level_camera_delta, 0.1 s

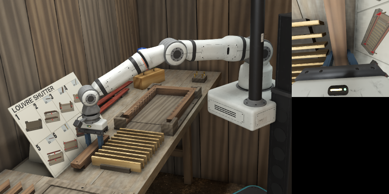R -256 745 1395, 0 100 0, -93 0 37, 39. Base. Camera 769, -3 36 93, 100 7 0

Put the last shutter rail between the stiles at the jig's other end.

R500486500500500500490 B500500500
